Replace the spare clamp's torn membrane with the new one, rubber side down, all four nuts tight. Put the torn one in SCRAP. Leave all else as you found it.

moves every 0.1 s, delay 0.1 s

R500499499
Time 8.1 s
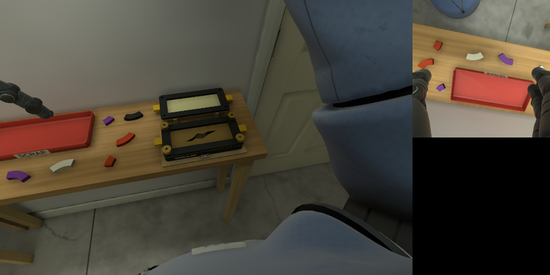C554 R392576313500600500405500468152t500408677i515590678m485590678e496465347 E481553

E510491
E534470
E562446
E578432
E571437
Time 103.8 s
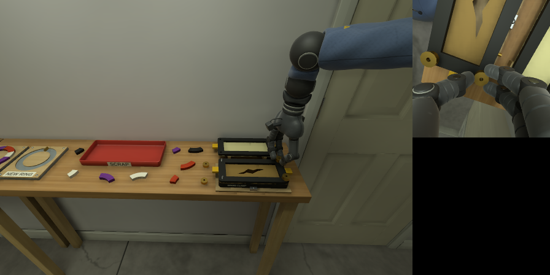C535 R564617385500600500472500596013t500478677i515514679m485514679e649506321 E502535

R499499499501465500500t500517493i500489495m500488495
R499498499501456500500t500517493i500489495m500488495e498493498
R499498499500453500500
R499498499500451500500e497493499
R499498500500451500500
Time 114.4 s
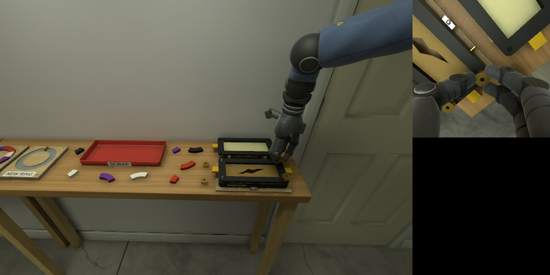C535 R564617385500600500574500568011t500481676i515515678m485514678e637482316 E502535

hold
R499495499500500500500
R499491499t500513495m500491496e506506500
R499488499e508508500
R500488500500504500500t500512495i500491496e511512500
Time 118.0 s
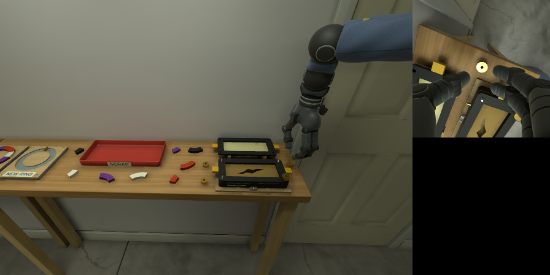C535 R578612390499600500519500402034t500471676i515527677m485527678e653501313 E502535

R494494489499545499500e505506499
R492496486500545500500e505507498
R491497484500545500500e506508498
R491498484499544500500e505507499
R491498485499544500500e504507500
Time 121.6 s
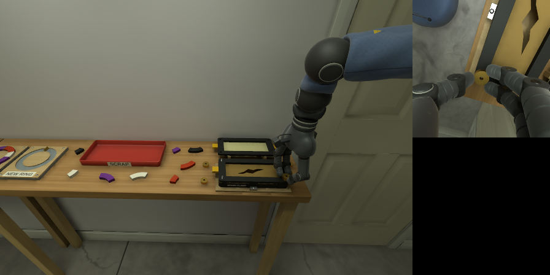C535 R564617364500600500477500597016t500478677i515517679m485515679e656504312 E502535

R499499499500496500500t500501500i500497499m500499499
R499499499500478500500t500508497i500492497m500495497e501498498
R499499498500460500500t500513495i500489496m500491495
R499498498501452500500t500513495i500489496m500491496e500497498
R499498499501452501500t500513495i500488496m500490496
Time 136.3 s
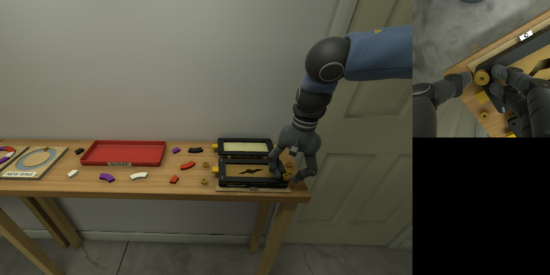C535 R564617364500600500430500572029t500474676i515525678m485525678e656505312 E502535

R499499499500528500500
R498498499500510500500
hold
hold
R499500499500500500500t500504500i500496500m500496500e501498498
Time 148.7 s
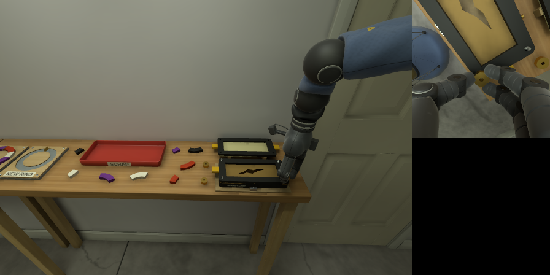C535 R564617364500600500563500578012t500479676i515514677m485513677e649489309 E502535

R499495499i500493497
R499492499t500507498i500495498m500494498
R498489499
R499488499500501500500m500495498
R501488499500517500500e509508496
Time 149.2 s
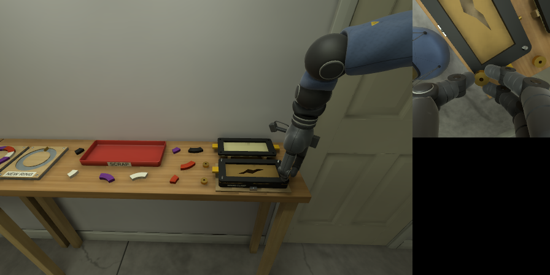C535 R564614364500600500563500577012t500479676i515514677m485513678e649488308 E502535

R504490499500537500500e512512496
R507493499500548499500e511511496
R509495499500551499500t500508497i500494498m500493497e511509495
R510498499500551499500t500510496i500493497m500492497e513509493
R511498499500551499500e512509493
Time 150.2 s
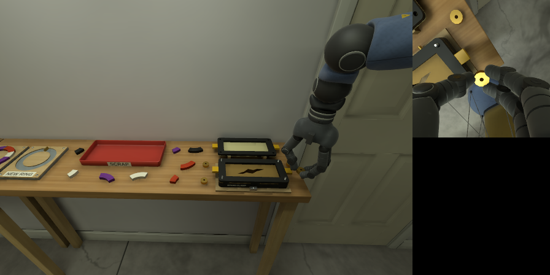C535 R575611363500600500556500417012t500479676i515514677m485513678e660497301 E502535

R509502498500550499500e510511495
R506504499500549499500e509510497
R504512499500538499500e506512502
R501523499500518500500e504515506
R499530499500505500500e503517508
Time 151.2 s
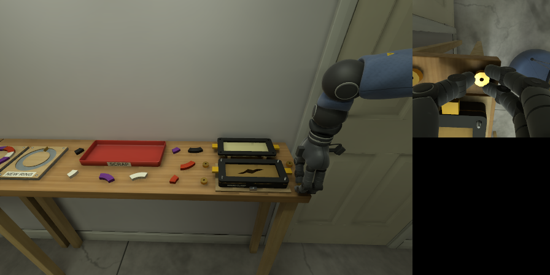C535 R578629363500600500497500400012t500479676i515514677m485513678e663508305 E502535

hold
hold
R499500499t500505499i500496499m500496499
Rt500502500i500499500m500498500
R499499499t500499500i500501500m500501500
R499496499t500498500i500502500m500502500
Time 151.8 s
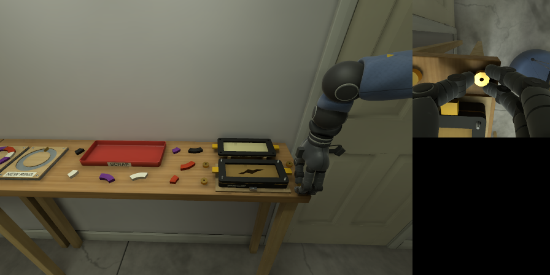C535 R578629363500600500497500400014t500478676i515515678m485514678e663508305 E502535

R499488499t500497500i500503500m500503500
R499479499t500496500i500504500m500504500
R498474499t500488500i500515500m500516500
R498473499t500480500i500522500m500524500e500489491
R499473500t500474500i500528500m500529500e500488491
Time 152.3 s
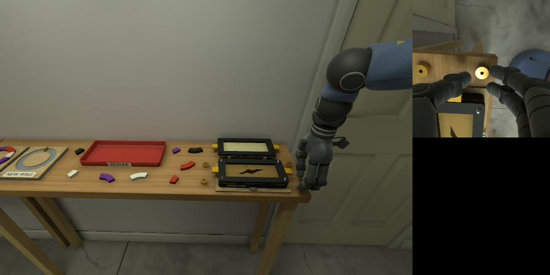C535 R578619363500600500497500400039t500466676i515528678m485528678e663503302 E502535

R499474500t500472500i500528500m500529500e500490492
R495480501t500472500i500529500m500529500
R492489502t500473500i500527500m500527500
R488494504t500485500
R486496505m500510499
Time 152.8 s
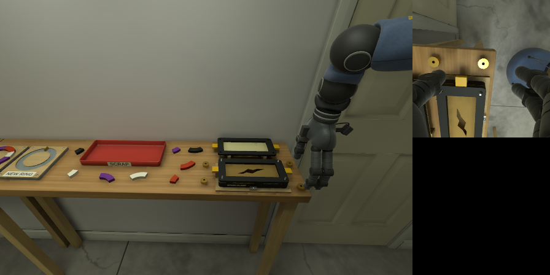C535 R575611364500600500497500400121t500426677i515569678m485569679e660499302 E502535

R484497506
R484498506
R485498505
R485499505e491497510
R484499505e490497510
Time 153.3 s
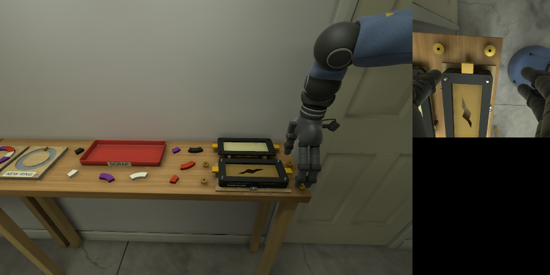C535 R568610368500600500497500400124t500426677i515572678m485573678e654496308 E502535

R484499506e490498511
R485499506
R485498506
R485498505
R484498505
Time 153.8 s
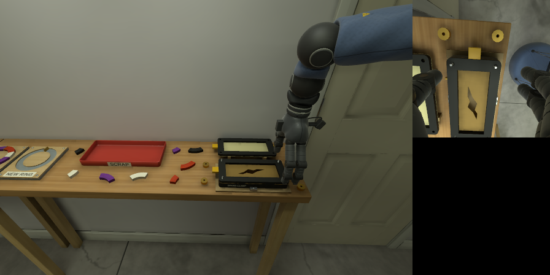C535 R560611371500600500497500400124t500426677i515572678m485573678e648495314 E502535

R484500505
R485502505
R487503504
R490504503
R494506501
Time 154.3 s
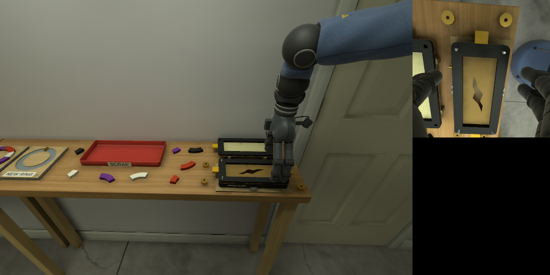C535 R553612374500600500497500400124t500426677i515572678m485573678e643495320 E502535

R498507500e499504503
hold
R499500499
hold
hold
R499509500499501500500
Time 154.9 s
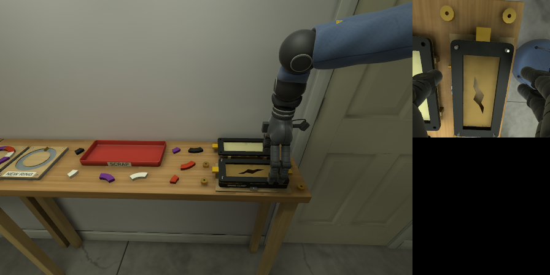C535 R553615374500600500497500400124t500426677i515572678m485573678e642495320 E502535

R500518500498501500500
R500518500
R499512499
R499505499
hold
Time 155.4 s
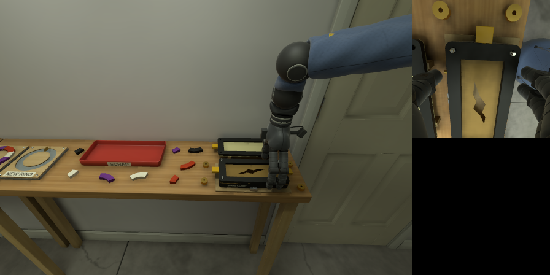C535 R553622375500600498496498400124t500426677i515572678m485573678e642500324 E502535

hold
hold
R499500499t500506500i500496500m500496500
Rt500507500i500495500m500495500
Ri500495500m500495500
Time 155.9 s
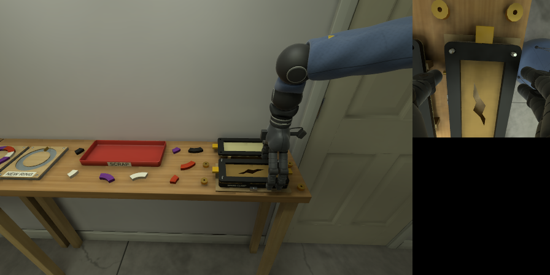C535 R553623375500600498496498400120t500428677i515571678m485571678e642500324 E502535

R499499499t500502500i500495500m500495500
Ri500495500m500495500
Rt500501500i500495500m500495500
Rt500502500i500495500m500495500
Rt500503500i500499500m500494500
Rt500504500m500499500
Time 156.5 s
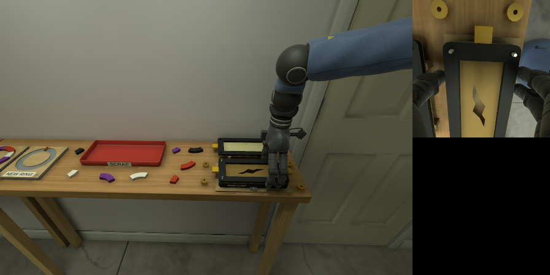C535 R553623375500600498496498400107t500434677i515564678m485564678e642500324 E502535

Rt500505500i500495500m500495500
Rt500517500i500485500m500486500
Rt500529499i500476500m500476500
Rt500531498i500474499m500474499
R499498499t500533498i500472499m500472499
R499496499t500533497
R499493499
R499489500t500534497
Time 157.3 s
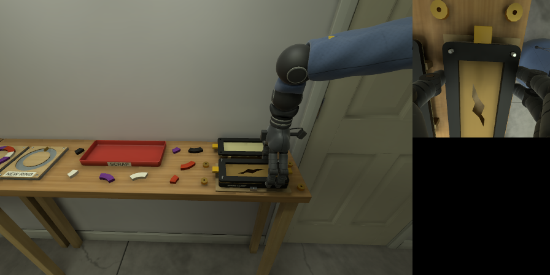C535 R553622375500600498496498400104t500435677i515561678m485561678e642500323 E502535

R499486500e501493495
R499482499e501491493
R499479499e502491492
R499481499
R499485500
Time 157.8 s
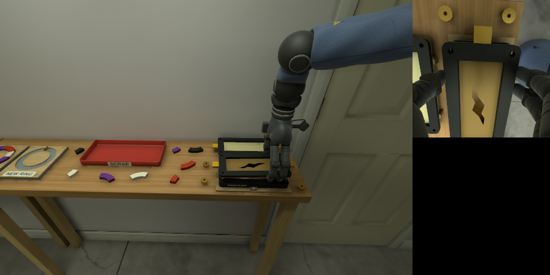C535 R553613375500600499496499400103t500435677i515561678m485561678e642495320 E502535

R499491499
R499495499
hold
hold
R486497503500500501500
R472496507
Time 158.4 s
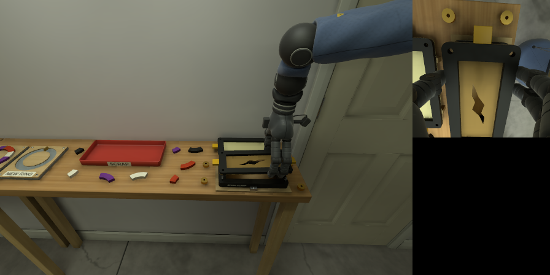C535 R553611375500600498496498400103t500435677i515561678m485561678e640494321 E502535

R457496511e467495524
R448497513
R443496514
R444497514e455499528
R445498514e453499526
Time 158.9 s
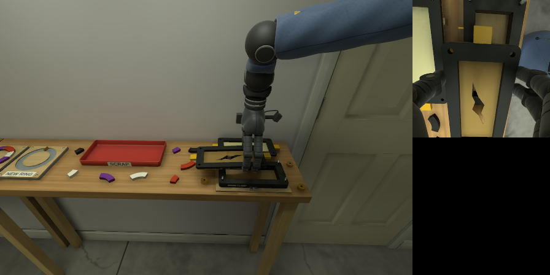C535 R528611382500600498496498400103t500435677i515561678m485561678e618491336 E502535

R444498514e453501524
R444498514
R444498514
R444498515
R444498515e448504516
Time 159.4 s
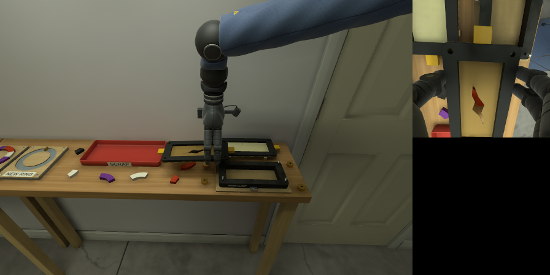C535 R498611390500600498496498400103t500435677i515561678m485561678e591492348 E502535

R444498514
R443497514
R444498514
R444499514e444507508
R444499514
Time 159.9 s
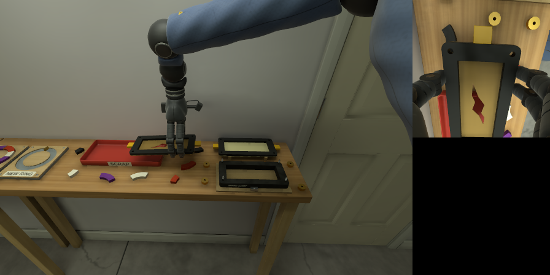C535 R468610398500600497496497400103t500435677i515561678m485561678e561494353 E502535

R444498514
R444499514
R446499515
R454500512
R466501508
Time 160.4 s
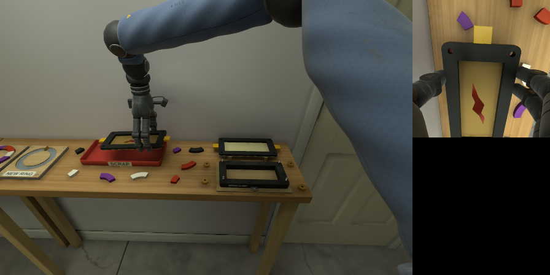C535 R437611406500600497496497400103t500435677i515561678m485561678e532499353 E502535

R482500504
hold
hold
hold
hold
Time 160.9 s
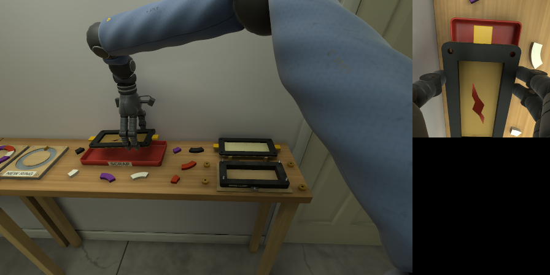C535 R433611408500600498496498400103t500435677i515561678m485561678e527501353 E502535

hold
R498508496501500496500
R498518493502500492500e466505494
R497520492502499491500
R497515494501499494500
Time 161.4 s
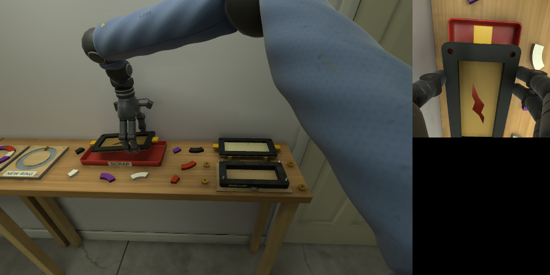C535 R432617406507600499496500400103t500435677i515561678m485561678e518502351 E502535

R499511496500500497500
R501507499
R501503499
hold
hold
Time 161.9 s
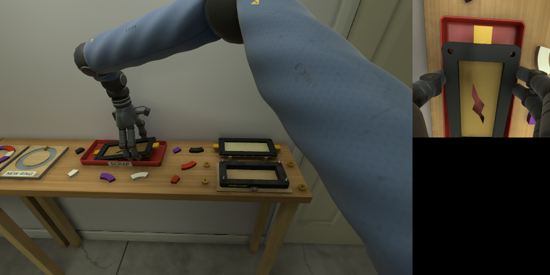C535 R432622405512599499496500400103t500435677i515561678m485561678e515504351 E502535

R500498499
hold
hold
R501498499
hold
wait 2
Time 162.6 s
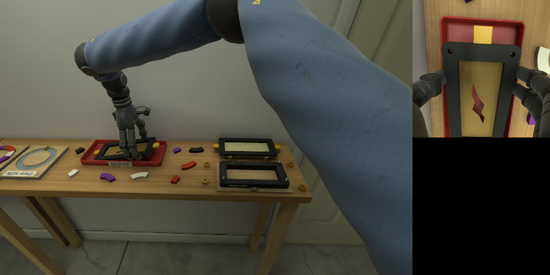C535 R433622405512599500496500400104t500435677i515561678m485561678e515504351 E502535

R500499499t500517500i500487500m500487500
R500500499500500500500t500499500i500500501m500500501
R500499499t500499500i500501500m500501500
R500498499t500498500i500503500m500503500
R501493499501500502500t500497500i500503500m500504500
R501486498501500505500t500493500i500508500m500508500
R502478498501500508500t500491500i500510500m500509500
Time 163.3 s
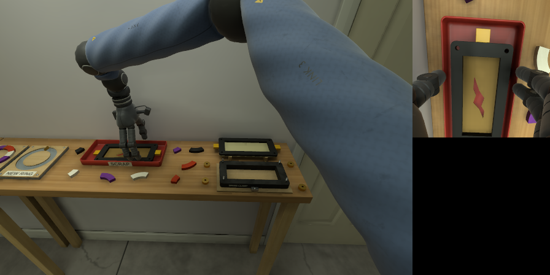C535 R433619405509600500496500400114t500430677i515566678m485566679e519503351 E502535

R504475498500500509500t500494500
R516479497t500498500
R529487494
R544493491
R555495489e558491503
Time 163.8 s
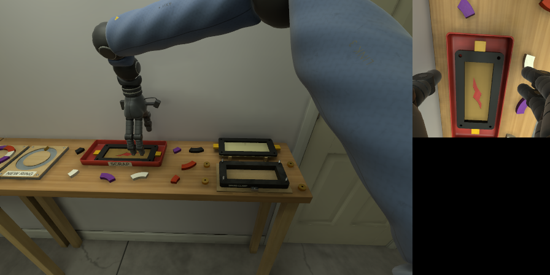C535 R444611403501600501496501400126t500425677i515573678m485573679e540497353 E502535

R562497489e562492501
R563498488e561493498
R561499488499500500500e559495496
R560499488e558496493
R560499488e555497491
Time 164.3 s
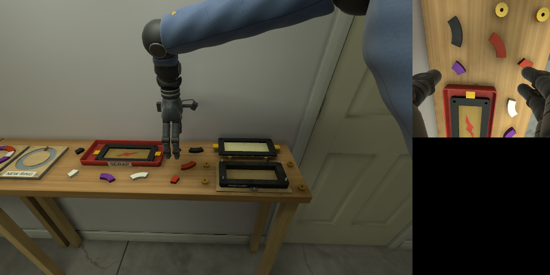C535 R477610397500600501496501400126t500425677i515573678m485573679e573492351 E502535

R560499488e554498489
R559498489e553499487
R559499489e553500484
R560499488e553500481
R560499488e552501479
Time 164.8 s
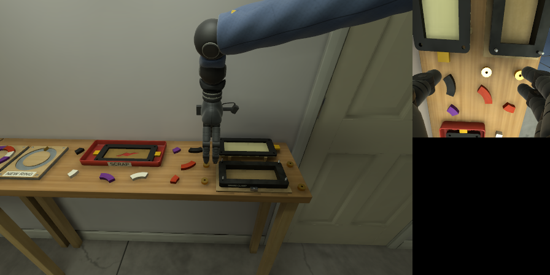C535 R510610392500600500496500400126t500425677i515573678m485573679e603491342 E502535

R560499488e551502478
R557500489e548504477
R548501490e539505480
R536503492e529505485
R518501496
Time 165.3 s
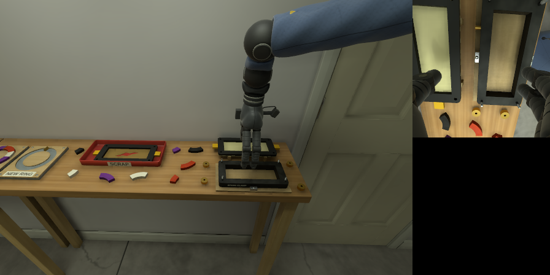C535 R537611387499600500496500400126t500425677i515573678m485573679e626492331 E502535

hold
hold
R499499499
R500500499
R500505502497501500500
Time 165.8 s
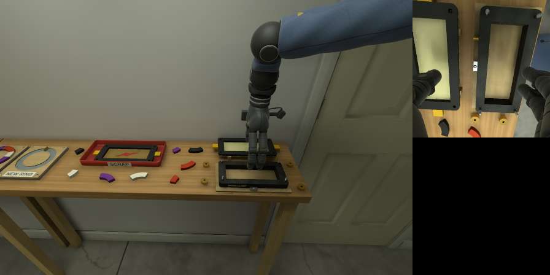C535 R539612387500600500496500400126t500425677i515573678m485573679e627492330 E502535

R499510506494501500500
R498512508493500500500
R498510507494500501500
R499511503
R500512499499500500500
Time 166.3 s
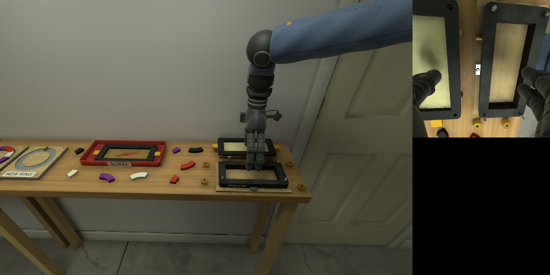C535 R539619390499599490496490401126t500425677i515573678m485573679e624497335 E502535

R499509495
R498504492
R499500491
R499499491
R499498493t500501500e501498498
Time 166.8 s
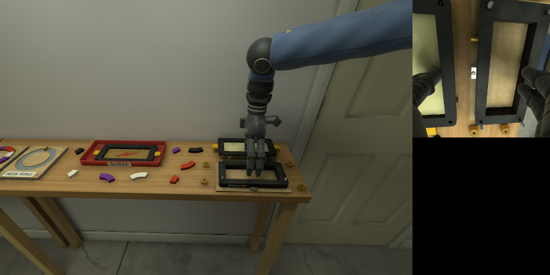C535 R539621387500599490496490401126t500424677i515573678m485573679e625499336 E502535

R498498495
R498497498
R499495501
R500491503
R500489505
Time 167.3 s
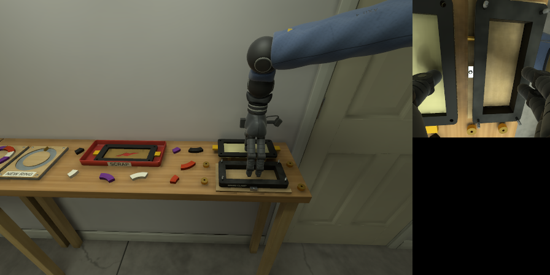C535 R539619386499599490496490401125t500425677i515573678m485573679e625497335 E502535

R499492514503500500500
R499496525506500499500
R500500534507500499500
R501502537507500500500e492504507
R501503530505500500500
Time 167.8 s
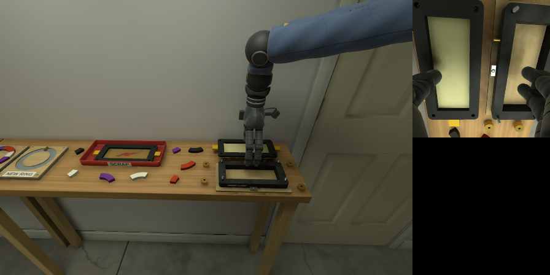C535 R539618401500600498496498400125t500425677i515573678m485573679e621497337 E502535

R500503519
R499502509
hold
hold
hold
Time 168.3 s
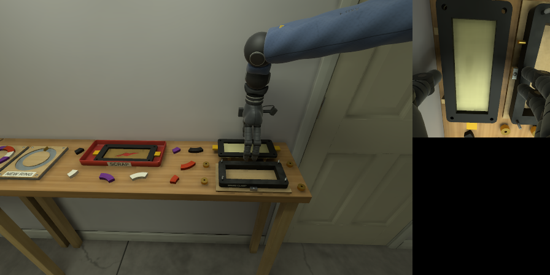C535 R540619406500600500496500400125t500425677i515573678m485573679e619498339 E502535

hold
hold
R498499499
hold
R498498499
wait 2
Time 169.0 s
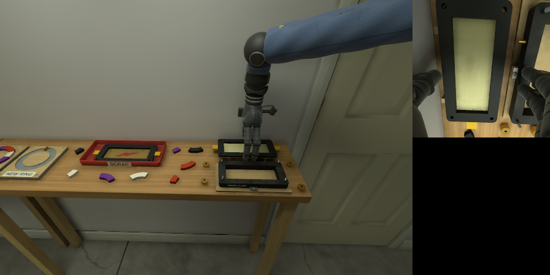C535 R539619406500600500496500400125t500425677i515573678m485573679e619498339 E502535

hold
Rt500495500i500483501m500484501
hold
Ri500484501m500485501
Ri500489499m500489499
hold
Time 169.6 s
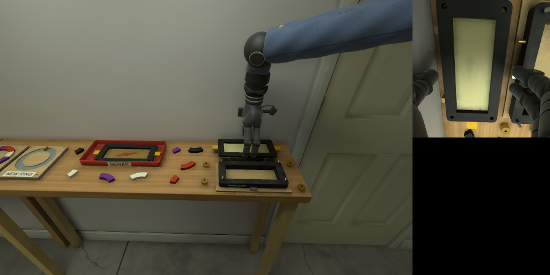C535 R539619406500600500496500400113t500420677i515555679m485556679e619498339 E502535

Ri500495499
Rt500499500
Rt500498500
Rt500498500m500499500
Rt500498500
hold
Rt500499500
R499500499
R498505498
R498510498
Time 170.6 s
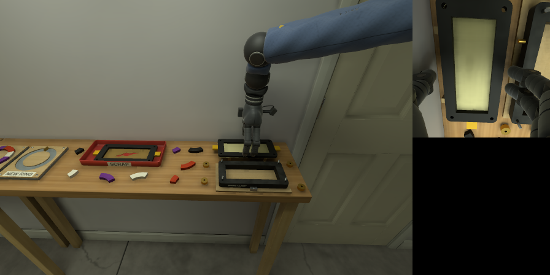C535 R539620406500600500496500400112t500416676i515551678m485551678e619498339 E502535

R499511499
R499509499
R499506498
R499504498
hold
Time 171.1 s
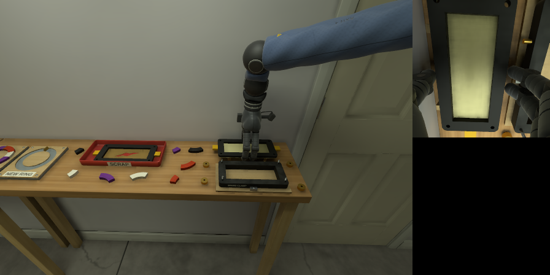C535 R539625406500600500496500400112t500416676i515551678m485551678e619501340 E502535

R499500499500499500500t500498500
Rt500495500
hold
Rt500503500i500490500m500490500
Rt500511501i500486500m500486500
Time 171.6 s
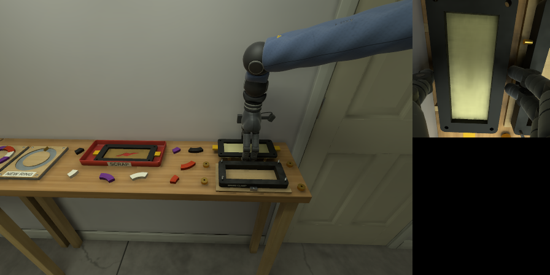C535 R539626406500600500497500400113t500414677i515549678m485549678e620501341 E502535

hold
Ri500483499m500483499
Ri500482498m500481497
hold
Rt500512503i500486498m500485497
hold
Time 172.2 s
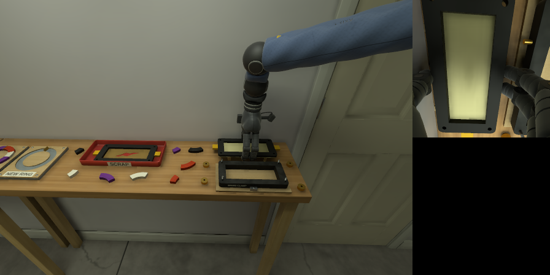C535 R539626406500600499497499400106t500414675i515542679m485542679e619501341 E502535

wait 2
R499494500
R499490500
R499483500
R499478499e500489494
R499476496e501487493
